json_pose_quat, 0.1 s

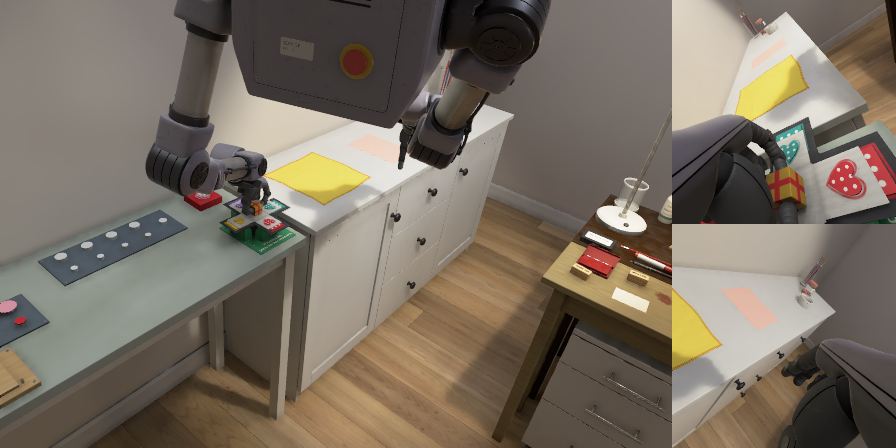R 623 -13 195, 0 0 -100, 100 0 0, 96, tips 15 -12 123, 26 105 124, 5 106 125, -16 106 122, -40 102 103. L 341 322 63, 0 0 -100, -100 6 0, 13, tips 15 -25 109, 22 -63 110, 5 -45 63, -12 -42 56, -28 -40 51. Base. Camera -777 -267 872, 80 25 -55, 36 -93 10
{"right": {"position": [0.623, -0.013, 0.195], "rotation": [0.000, -0.707, -0.707, 0.000], "gripper": 0.096, "thumb": [0.015, -0.012, 0.123], "index": [0.026, 0.105, 0.124], "middle": [0.005, 0.106, 0.125], "ring": [-0.016, 0.106, 0.122], "little": [-0.040, 0.102, 0.103]}, "left": {"position": [0.341, 0.322, 0.063], "rotation": [0.001, -0.684, 0.730, -0.001], "gripper": 0.013, "thumb": [0.015, -0.025, 0.109], "index": [0.022, -0.063, 0.110], "middle": [0.005, -0.045, 0.063], "ring": [-0.012, -0.042, 0.056], "little": [-0.028, -0.040, 0.051]}, "base": [0.000, 0.000, 0.000]}

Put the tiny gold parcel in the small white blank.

{"right": {"position": [0.623, -0.014, 0.195]}, "left": {"position": [0.341, 0.322, 0.060], "gripper": 0.000, "thumb": [0.016, -0.032, 0.106], "index": [0.021, -0.053, 0.105], "little": [-0.027, -0.040, 0.051]}}
